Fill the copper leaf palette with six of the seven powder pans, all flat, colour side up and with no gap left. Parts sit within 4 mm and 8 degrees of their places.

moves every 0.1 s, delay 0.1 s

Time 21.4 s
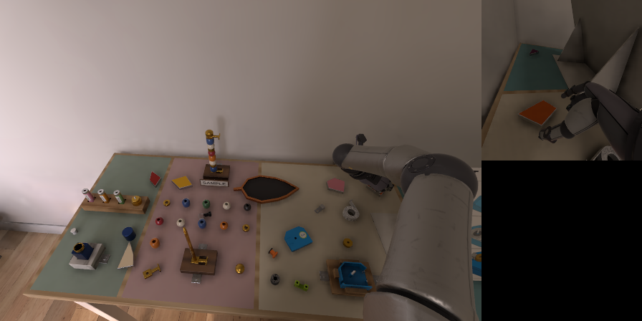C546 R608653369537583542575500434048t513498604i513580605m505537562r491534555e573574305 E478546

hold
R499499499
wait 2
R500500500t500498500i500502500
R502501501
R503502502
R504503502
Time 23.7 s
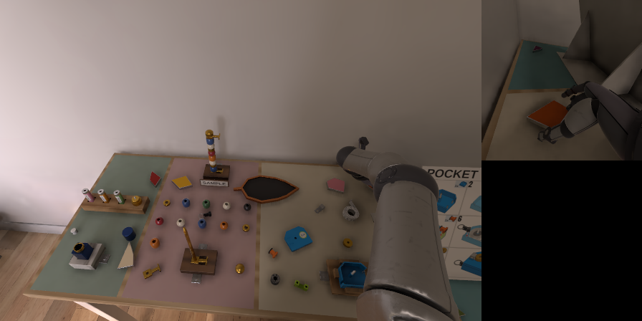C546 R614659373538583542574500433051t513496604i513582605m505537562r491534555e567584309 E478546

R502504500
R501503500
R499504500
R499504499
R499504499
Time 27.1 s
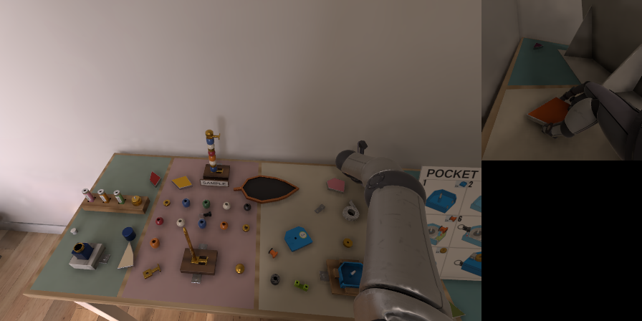C546 R614663374538583542575500433034t512506605i512570605m505537556r491534550e566587309 E478546

R485469498500495500500
R470463496500490500500m500500498r500501498
R454462495500484500500
R442467494500480500500
R436474493500478500500
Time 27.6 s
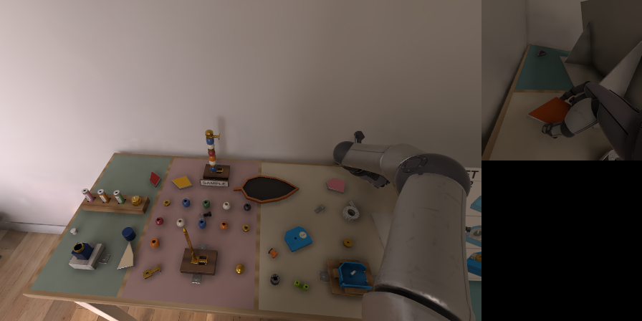C546 R606650373533583545581500441034t512506605i513570605m505537554r491536548e573573305 E478546

R433481493500477500500
R432487493500476500500
R431492494500476500500
R431495494500476500500
R431498494500476500500
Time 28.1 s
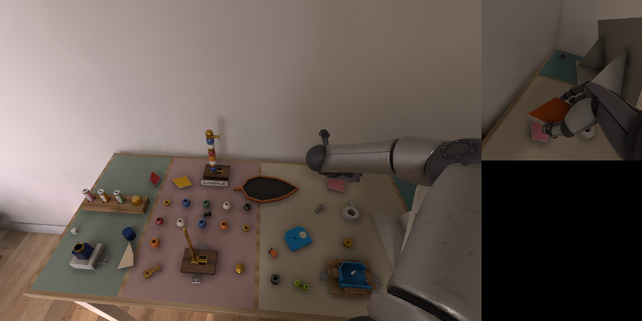C546 R577642371516583554596499472034t512506605i513570605m505537553r491536547e575562302 E478546

R432502494500475501500
R432505494500476501500
R432509494500476501500e477500514
R432513494500476500500
R436519494500477500500
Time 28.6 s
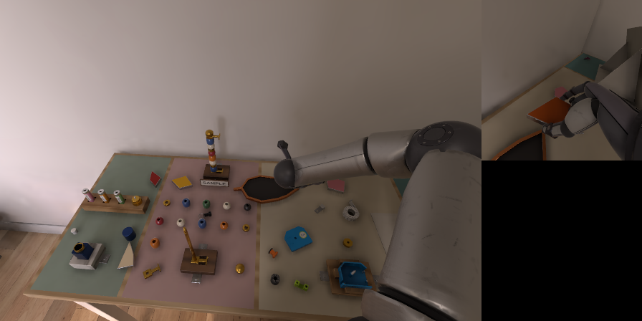C546 R544644368494583556599500512034t512506605i513570605m505537553r491536547e565559308 E478546

R442524495500479500500
R453527495499484500500
R466529496499488501500
R479525498500492501500
R489519498
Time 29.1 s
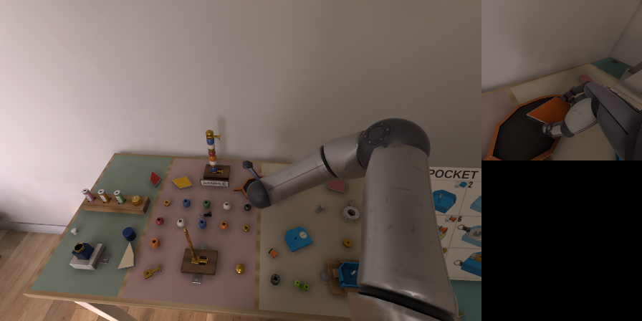C546 R524654367481583552593499536034t512506605i513570605m505537553r491536547e554564313 E478546

R495511499
R498505499
hold
hold
R500499499
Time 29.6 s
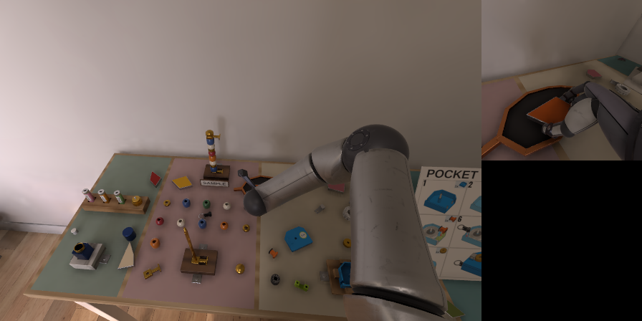C546 R521660367478583552592500539034t512506605i513570605m505537553r491536547e551567315 E478546

Rt502510499m500501499r500501500
hold
hold
R500499499
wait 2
R500500499
R501501498501499500500
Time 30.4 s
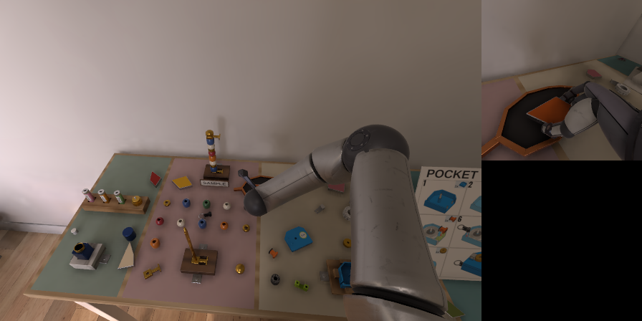C546 R521660367478583552592500539035t514506604i513570605m505538552r491537547e551567315 E478546

R501503498500499502500t500511500
R501504499499499504500
R501504500499500504500
R500503500499500504500
R500501499
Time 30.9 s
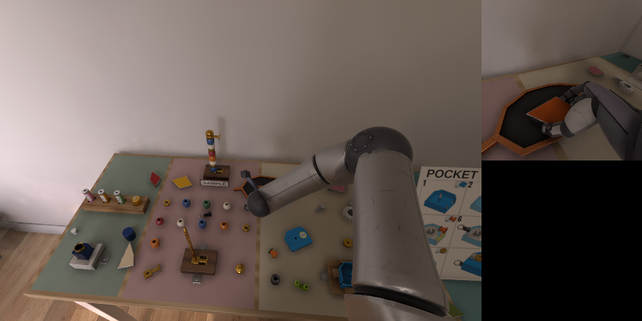C546 R521662366474582551592504540035t513506605i513570605m505538552r491537547e552568314 E478546

hold
R500499498
Rt500508500i501492500
Rt500503500i500497500
Rt500499500i500501500
Rt500498500i500502500
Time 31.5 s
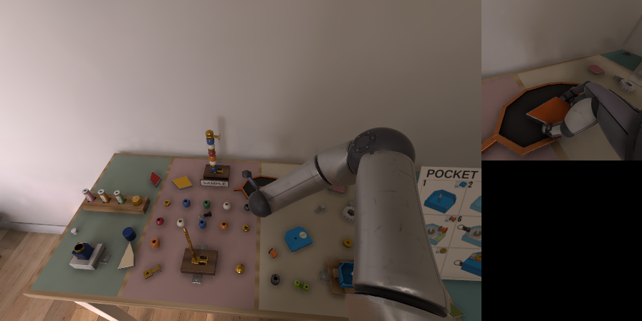C546 R522662366473582551591506540035t513506605i513570606m505538552r491537547e553568314 E478546

Rt500497500i500503500
Rt500496500i500504500
Ri500504500
Rt500499500m500499504r500499504
Rm500500505
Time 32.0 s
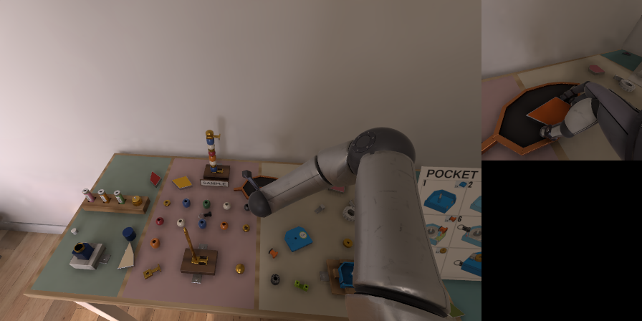C546 R522662366473582551591506540042t513502605i513576605m505538552r491537547e553568314 E478546

Rm500500505r500499504
Rm500500505r500499504
Rm500500504r500499504
Rm500499504r500499503
Rr500499502
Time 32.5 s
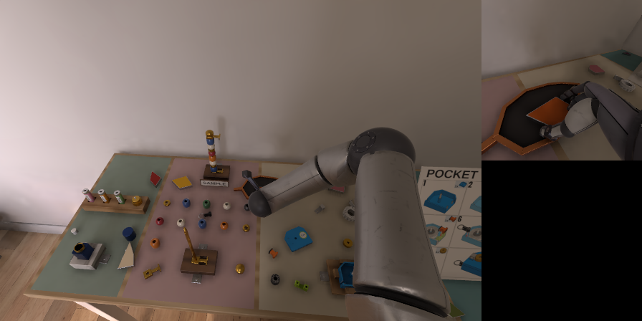C546 R522662366473582551591506540042t513502605i513576605m505537560r491535554e553568314 E478546

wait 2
R499495499
R499489499
R500482499499499500500
R499477499498496499500
R489474496496490498500
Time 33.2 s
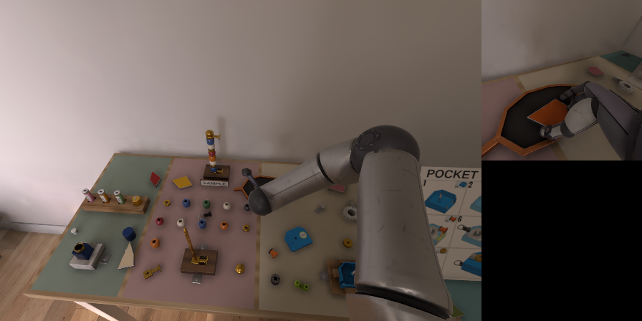C546 R522659366473582550591506540042t513502605i513576605m505537562r491534555e554566313 E478546

R478474493494484497500
R468478491493480496500
R463482491494479495500e492486498
R461487492494479495500
R461489493495479495500
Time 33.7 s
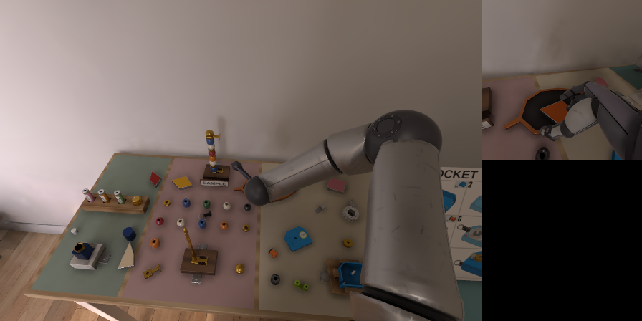C546 R512650363467587537581506559042t513502605i513576605m505537562r491534555e555558311 E478546

R461491495495478495500
R460492496496478494500
R459493498496478494500
R459494499497478494500
R460495501497478495500
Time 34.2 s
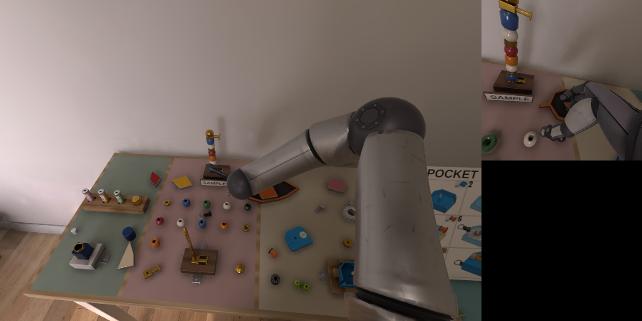C546 R495646361466592519558505581042t513502605i513576605m505537562r491534555e547554312 E478546

R461496502498478495500
R461497504499478495500
R461497505499478495500
R462498507500478495500
R462498509500478495500
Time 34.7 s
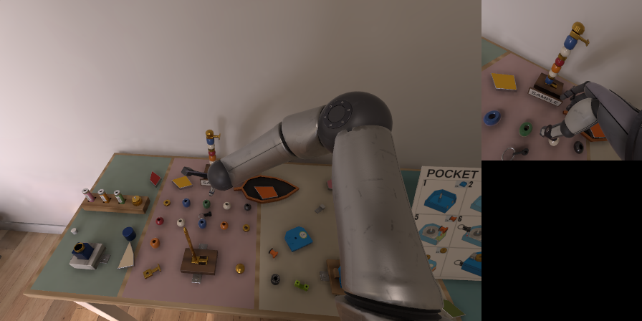C546 R479645362469595505529504596042t513502605i513576605m505537562r491534555e536552313 E478546

R463499511501478495500
R464500514501477495500
R465502516501477496500
R466503519502478497500
R468505521502479497500
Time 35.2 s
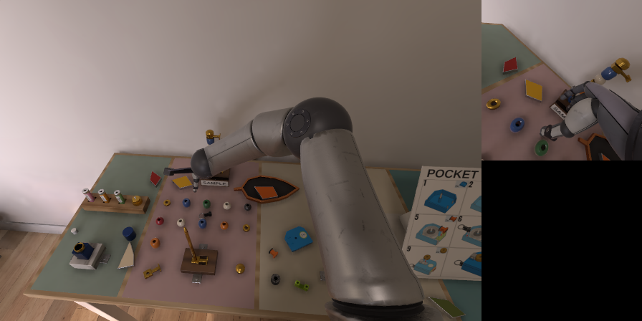C546 R463645367477597496496503600042t513502605i513576605m505537562r491534555e524555313 E478546

R472506522502480498500
R478509522502483499500
R485511520502486499500
R492511515502491499500
R497510510
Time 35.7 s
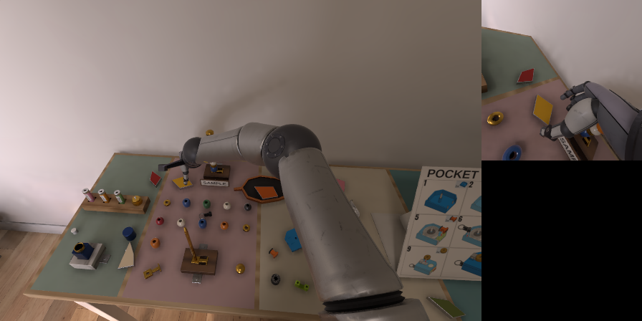C546 R452649376481598492469501595042t513502605i513576605m505537562r491534555e519569315 E478546

R499506505501498500500
hold
hold
hold
hold
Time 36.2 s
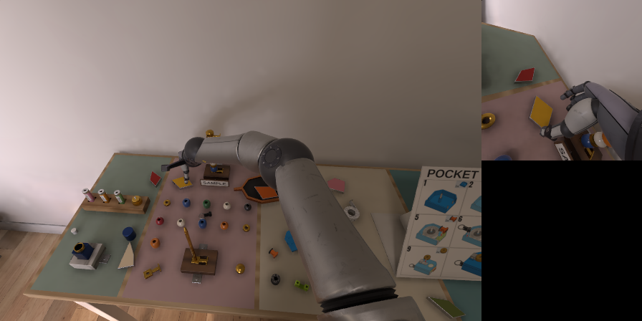C546 R452652379482598493465501594042t513502605i513576605m505537562r491534555e518575316 E478546

R498503498
R497508498t500505500i500495500r500500499
R495515498t500499500i500501500r500500501
R494518498t499500500i500501500r500500501
R494520497t500498500
